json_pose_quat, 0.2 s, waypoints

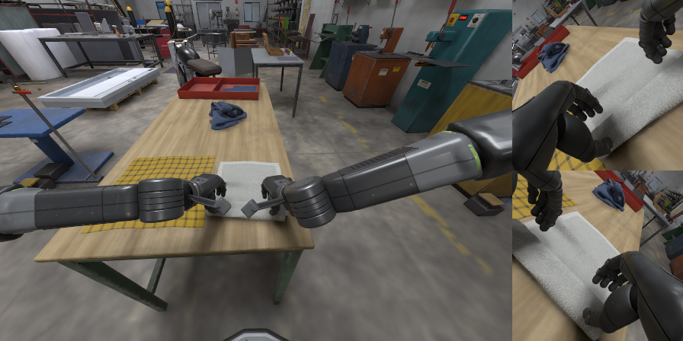R 479 -43 855, 15 7 -99, 96 22 17, 40, tips 15 20 124, 21 74 125, 4 76 125, -12 77 122, -28 78 109. L 486 111 855, 16 -7 -98, -96 23 -17, 41, tips 15 -20 124, 21 -74 125, 4 -77 125, -12 -77 122, -27 -79 109. Base. Camera 168 0 1267, 74 -1 -67, -1 -100 0
{"right": {"position": [0.479, -0.043, 0.855], "rotation": [0.037, 0.618, 0.781, 0.078], "gripper": 0.040, "thumb": [0.015, 0.020, 0.124], "index": [0.021, 0.074, 0.125], "middle": [0.004, 0.076, 0.125], "ring": [-0.012, 0.077, 0.122], "little": [-0.028, 0.078, 0.109]}, "left": {"position": [0.486, 0.111, 0.855], "rotation": [0.042, -0.617, 0.782, -0.077], "gripper": 0.041, "thumb": [0.015, -0.020, 0.124], "index": [0.021, -0.074, 0.125], "middle": [0.004, -0.077, 0.125], "ring": [-0.012, -0.077, 0.122], "little": [-0.027, -0.079, 0.109]}, "base": [0.000, 0.000, 0.000]}

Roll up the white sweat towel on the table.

{"right": {"position": [0.473, -0.042, 0.855], "rotation": [0.053, 0.616, 0.781, 0.089], "gripper": 0.043, "thumb": [0.015, 0.018, 0.124], "index": [0.021, 0.076, 0.125]}, "left": {"position": [0.483, 0.111, 0.855], "rotation": [0.054, -0.616, 0.781, -0.088], "gripper": 0.044, "thumb": [0.015, -0.017, 0.124], "index": [0.021, -0.076, 0.125], "little": [-0.027, -0.080, 0.109]}}
